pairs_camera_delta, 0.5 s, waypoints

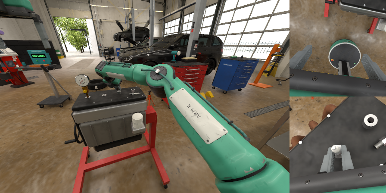R -201 -61 733, 16 46 87, 96 14 -25, 16. L -401 -172 321, 0 88 47, 95 -15 28, 110. Camera 336, 0 -88 -47

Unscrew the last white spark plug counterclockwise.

R: position x=+6 y=+0 z=-3 rotation rx=-0.4 ry=-38.3 rz=-20.6 grip=-16 | L: position x=+0 y=+0 z=+0 rotation rx=-0.1 ry=+0.0 rz=+0.1
